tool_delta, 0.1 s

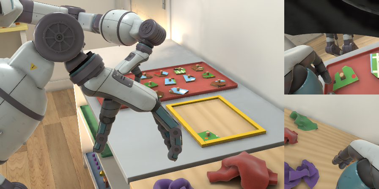R -30 391 636, 0 100 0, 99 0 -12, 119, tips 21 -14 152, 30 130 154, 6 130 155. L -85 604 1386, -1 100 -2, 81 2 59, 9, tips 24 -37 133, 26 -79 135, 9 -54 93. Base. Camera 654, -2 41 91, 100 4 0

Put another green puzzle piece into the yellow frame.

R500500500500500500500 L554495501501501501501t500501500i500499500m500500500 B500500500
